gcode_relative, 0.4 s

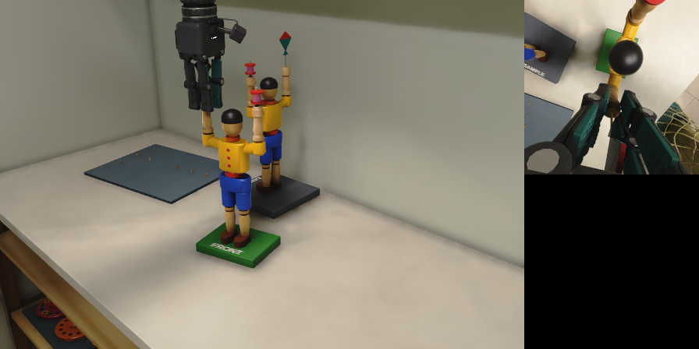R 653 -462 313, 0 0 -100, -100 -2 0, 17. Base. Camera -173 -1106 598, 78 49 -39, 52 -85 -3

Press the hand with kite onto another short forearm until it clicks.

G91 G1 X0.3 Y-0.1 Z7.5 A0.0 B0.0 C0.0 S10.2
